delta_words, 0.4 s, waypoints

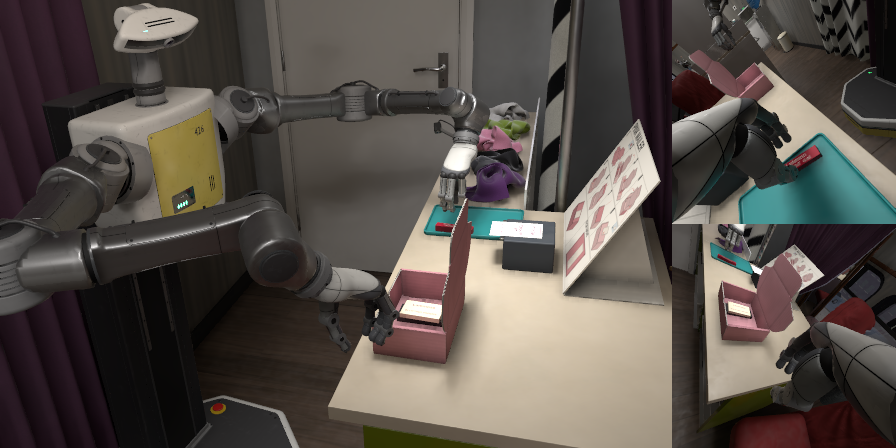R -5 561 820, 8 100 5, 86 -9 51, 28, tips 15 29 134, 25 72 135, 7 73 135, -11 73 131. L 250 649 1515, 0 100 -1, 43 1 90, 35, tips 14 -25 134, 26 -76 135, 7 -76 135, -11 -44 71. Base. Camera 1581, -3 41 91, 100 7 0

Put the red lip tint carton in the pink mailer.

R right 0 tipaway 0 open 1t500499500m500500500 L right 2 down 59 away 3 tipaway 1 ccw 1 close 1t500500500i500499500m500500500r500499500 B500500500
